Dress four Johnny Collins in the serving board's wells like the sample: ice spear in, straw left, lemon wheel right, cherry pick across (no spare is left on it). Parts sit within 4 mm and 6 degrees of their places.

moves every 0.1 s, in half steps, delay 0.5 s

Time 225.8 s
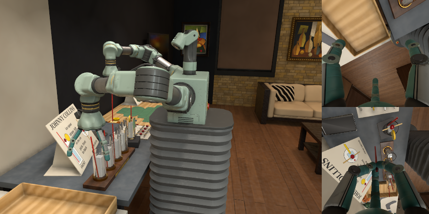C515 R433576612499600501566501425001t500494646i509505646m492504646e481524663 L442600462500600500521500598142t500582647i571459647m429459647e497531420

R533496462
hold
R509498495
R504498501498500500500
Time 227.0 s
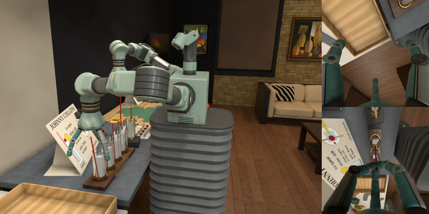C515 R447575588500600500574500432001t500494646i509505646m492504646e475522653 L442600462500600500521500598142t500582647i571459647m429459647e497531420

R501536492496500501500
R501530490496500501500
R501524490496500501500
R503522494
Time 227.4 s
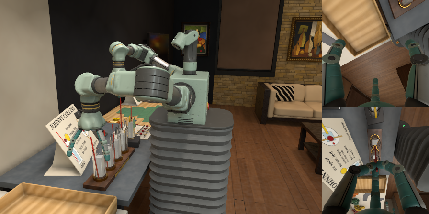C515 R447578589501600499574498432001t500494646i509505646m492504646e475525654 L442600462500600500521500598142t500582647i571459647m429459647e497531420

R502520498
R502518500
R502514502
hold
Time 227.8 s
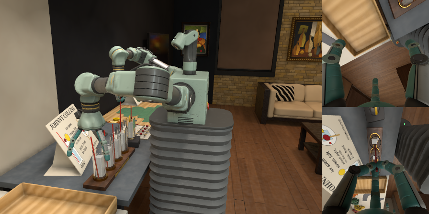C515 R447583588501600497574497432001t500494646i509505646m492504646e473529655 L442600462500600500521500598142t500582647i571459647m429459647e497531420

R504504502
hold
hold
hold
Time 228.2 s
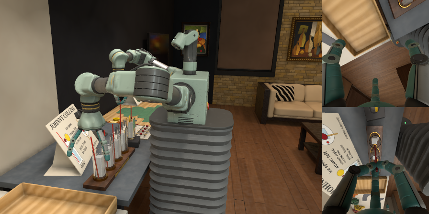C515 R446587587501600496574497432001t500494646i509505646m492504646e472531655 L442600462500600500521500598142t500582647i571459647m429459647e497531420

hold
hold
hold
R503498504
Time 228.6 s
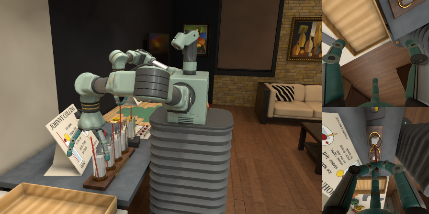C515 R446587587501600496574497432001t500494646i509505646m492504646e472531655 L442600462500600500521500598142t500582647i571459647m429459647e497531420

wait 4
R504508501
R502518500
R502538500502500498500
R502554500504500499500t501503498m507498496
R502564500506500499500
R502564500
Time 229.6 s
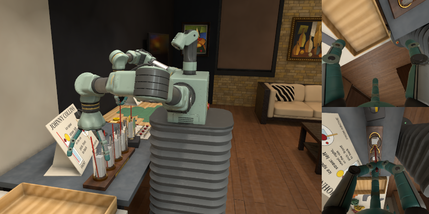C515 R447587588501600496574497432001t500494646i509505646m492504646e472532655 L442600462500600500521500598142t500582647i571459647m429459647e497531420

R502554500504500499500
R502538500
R502522500502500500500
hold
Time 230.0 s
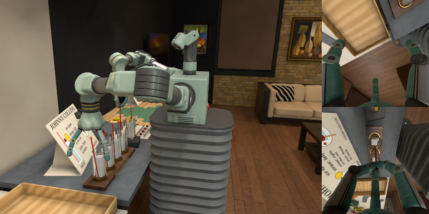C515 R446593587501600497574497432001t500494646i509505646m492504646e470535655 L442600462500600500521500598142t500582647i571459647m429459647e497531420

hold
hold
hold
R502498498502500498500
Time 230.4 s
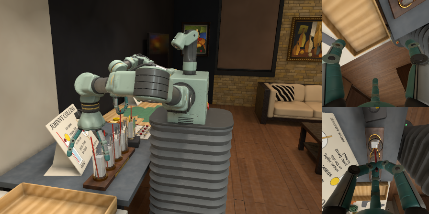C515 R446601587502600500574498432001t500494646i509505646m492505646e468539654 L442600462500600500521500598142t500582647i571459647m429459647e497531420

R502500496504500497500
R501500492511500495500
R499502490513500496500
R499504492
R499508496508500497500
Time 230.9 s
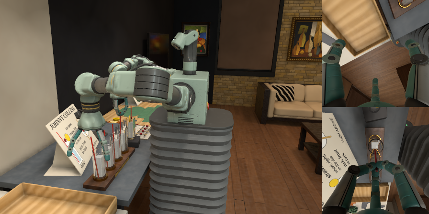C515 R446602587502600500574499432001t500494646i509505646m492505646e468540654 L442600462500600500521500598142t500582647i571459647m429459647e497531420

R502516502502500498500
R503524504
R505532507i491497495m507497496
R505536509496500501500
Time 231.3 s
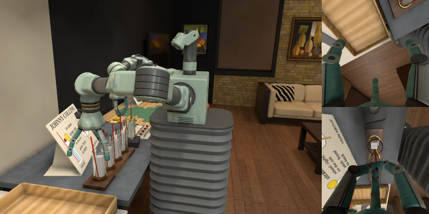C515 R446603586504600505574500432001t500494646i509505646m492505646e466538649 L442600462500600500521500598142t500582647i571459647m429459647e497531420

R503532506
R503528506
R503520504
R504514502
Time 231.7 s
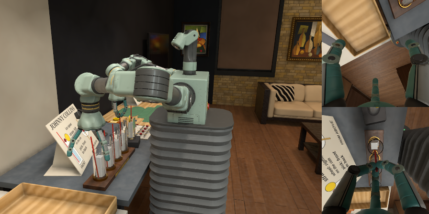C515 R446605586505600507574501432001t500494646i509505646m492505646e465540649 L442600462500600500521500598142t500582647i571459647m429459647e497531420

hold
hold
hold
R502498502
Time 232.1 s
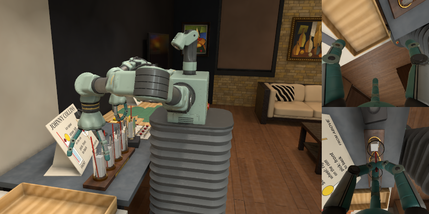C515 R446610587505600505574500432001t500494646i509505646m492504646e465544650 L442600462500600500521500598142t500582647i571459647m429459647e497531420

R502494502
R503488504498500502500
R503482506496500503500
R505480507493500505500
R505482509493500505500t501504499m507496497
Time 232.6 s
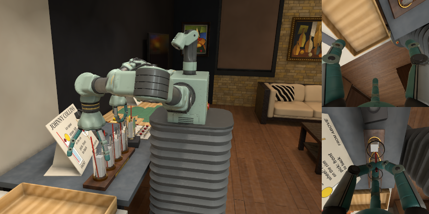C515 R446612587505600505574500432001t500494646i509505646m492504646e465544650 L442600462500600500521500598142t500582647i571459647m429459647e497531420

R505488507493500505500
hold
hold
hold
hold
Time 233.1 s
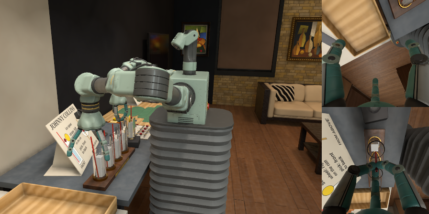C515 R446610587503600503574500432001t500494646i509505646m492504646e466544652 L442600462500600500521500598142t500582647i571459647m429459647e497531420

R502502498504500502500
R502506496505500505500
R503512494507500505500
R503514494507500505500
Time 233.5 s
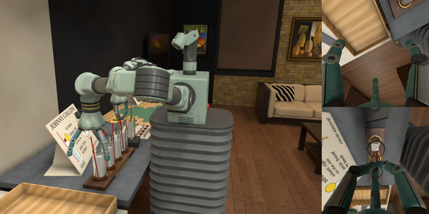C515 R446609588501600501574500432001t500494647i509505646m492504647e467544654 L442600462500600500521500598142t500582647i571459647m429459647e497531420

R502514496
R502512498
hold
Ri493496496
hold
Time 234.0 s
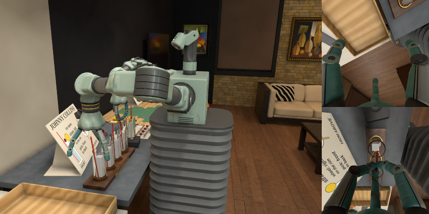C515 R446610587500600503574503432001t500494647i509505646m492504647e466544652 L442600462500600500521500598142t500582647i571459647m429459647e497531420

hold
R504500502
R504496502
R505490505498500502500
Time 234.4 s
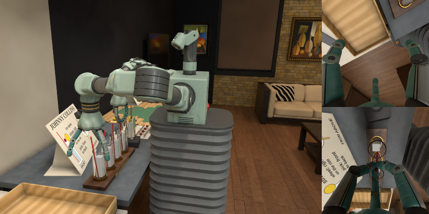C515 R446612586498600505574505432001t500494647i509505646m492504647e465544651 L442600462500600500521500598142t500582647i571459647m429459647e497531420

R505484507497500506500
R505482509495500507500
R505482509495500507500
hold
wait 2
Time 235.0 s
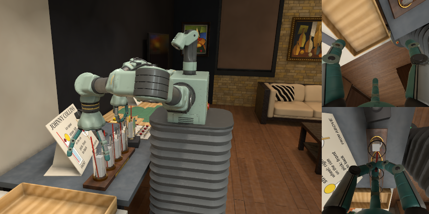C515 R446611587498600505574505432001t500494647i509505646m492504647e466544652 L442600462500600500521500598142t500582647i571459647m429459647e497531420

hold
R502500498
R502504496502500498500t501505497i493498496m507496495
R501510494504500499500
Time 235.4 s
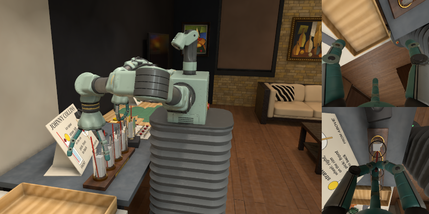C515 R446609587495600503573506432001t500494647i509505646m492504647e467543654 L442600463500600500521500598142t500582647i571459647m429459647e497531420

R501514494
R501514496
R502510498
R504506501
hold
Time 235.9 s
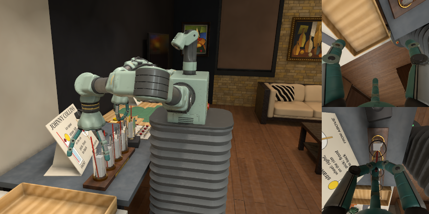C515 R446610587495600503573506432001t500494646i509505646m492504646e466543653 L442600462500600500521500598142t500582647i571459647m429459647e497531420

hold
hold
hold
R502498502t501504498i493497497m507497497
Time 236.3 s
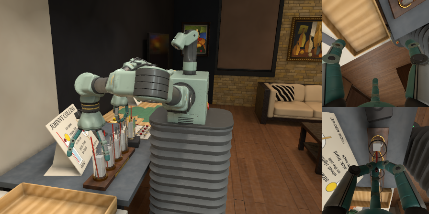C515 R446612586495600505573506432001t500494646i509505645m492504646e465544651 L442600462500600500521500598142t500582647i571459647m429459647e497531420

R502494502
R503488506498500500500
R503484508496500498500
R505482511494500497500
R505484511494500497500
R503488508
R503492504496500499500
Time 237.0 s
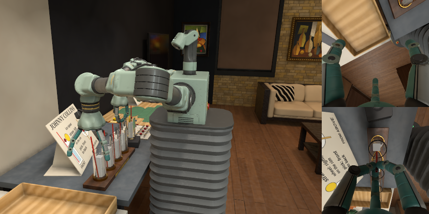C515 R446612586495600505573506432001t500494646i509505646m492504646e466544652 L442600462500600500521500598142t500582647i571459647m429459647e497531420

hold
hold
hold
R502502498502500498500
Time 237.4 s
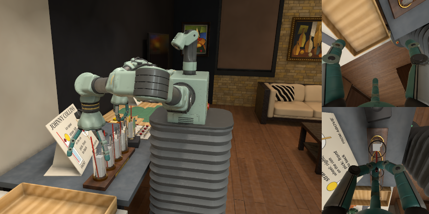C515 R446610587497600502574504432001t500494646i509505646m492504646e467543654 L442600462500600500521500598142t500582647i571459647m429459647e497531420

R501506496504500497500
R501512494
R501514494504500497500
R501514496
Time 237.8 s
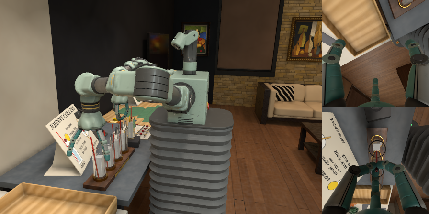C515 R446609588497600501574503432001t500494646i509505646m492504646e467544655 L442600462500600500521500598142t500582647i571459647m429459647e497531420

R502510498502500498500
hold
hold
hold
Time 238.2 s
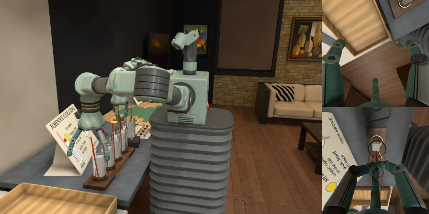C515 R446611587499600503574503432001t500494646i509505646m492504646e466544652 L442600462500600500521500598142t500582647i571459647m429459647e497531420

Rt500502499i496498498m504498498
Rt500501500i499500500m501500500
Rt500498500i501501500m499501500
Rt500497500i502502500m497502500
R504492502t500496500i503502500m496502500
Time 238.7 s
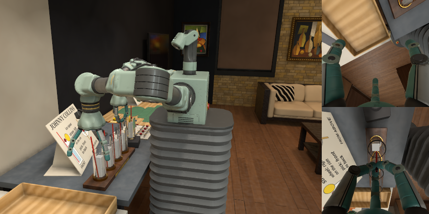C515 R446612586499600504574503432002t500494646i510505646m492504646e465545651 L442600462500600500521500598142t500582647i571459647m429459647e497531420

R504480502t500490500i508504500m493504500
R503458506500498500500t500482500i514508500m487508500
R504438515500494500500t500481500i516509500m485509500
R505428541500486500500t500486500i510506500
R505426569500476500500
R507438604498464500500
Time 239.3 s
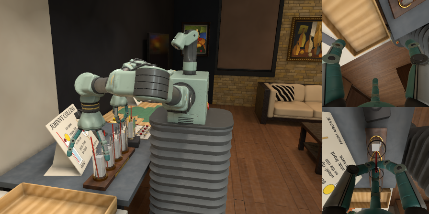C515 R446611586500600504574503432011t500489647i513508646m488507646e465544651 L442600462500600500521500598142t500582647i571459647m429459647e497531420

R510450628498454500500
R510462642498448500500
R511468649498446500500
R511478651500444500500
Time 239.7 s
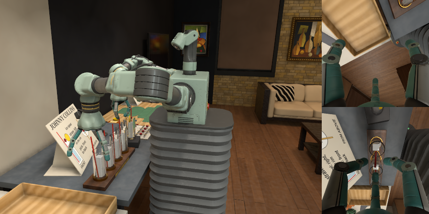C515 R446602590499600504577503436045t500470647i527515646m474515646e469538655 L442600462500600500521500598142t500582647i571459647m429459647e497531420

R511484651500444500500
R511490651500444500500
R511496651500444498500
R511508649500444498500
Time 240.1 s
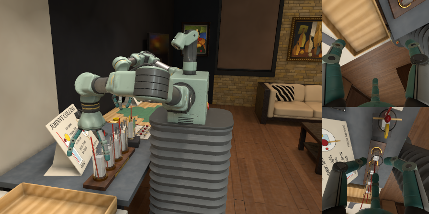C515 R447596610499600503590502457046t500469647i527515646m473516646e483534670 L442600463500600500521500598142t500582647i571459647m429459647e497531420

R512524647500446498500
R510546642500448500500
R511566636500450500500
R510584630500450500500e556544535
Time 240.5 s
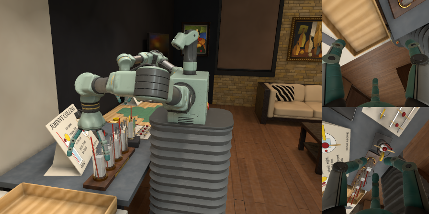C515 R448594632498600502599502484046t500469647i527515646m473516646e498534682 L442600462500600500521500598142t500582647i571459647m429459647e497531420

R510594628500452500500
R510598626500452500500
R510600624500454500500
R510600624502454500500
